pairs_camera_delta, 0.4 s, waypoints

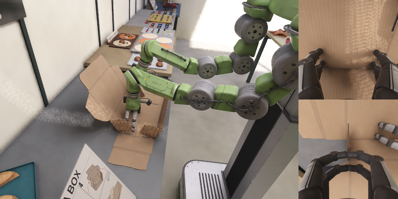R -89 -74 1117, -38 72 58, -16 57 -81, 0, tips 19 -7 129, 18 3 129, -18 5 129, -18 -5 129. L -85 104 1018, -7 81 58, -15 57 -81, 126, tips 18 71 146, 18 -71 146, -18 -71 146, -18 70 146. Base. Camera 697, 7 -81 -58

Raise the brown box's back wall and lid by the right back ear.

R: position x=+36 y=+28 z=+12 rotation rx=+0.0 ry=+0.4 rz=-0.6 thumb thumb_x=+0 thumb_y=+14 thumb_z=-9 index index_x=+0 index_y=-21 index_z=-16 middle middle_x=+0 middle_y=-22 middle_z=-17 ring ring_x=+0 ring_y=+23 ring_z=-17 | L: position x=+2 y=+10 z=+6 rotation rx=+0.2 ry=-0.1 rz=-0.5 grip=-15 thumb thumb_x=+1 thumb_y=-6 thumb_z=+2 index index_x=+0 index_y=+6 index_z=+3 middle middle_x=+0 middle_y=+1 middle_z=+0 ring ring_x=+0 ring_y=-1 ring_z=+0 | base forward=+0 left=+0 turn_left=+0.0
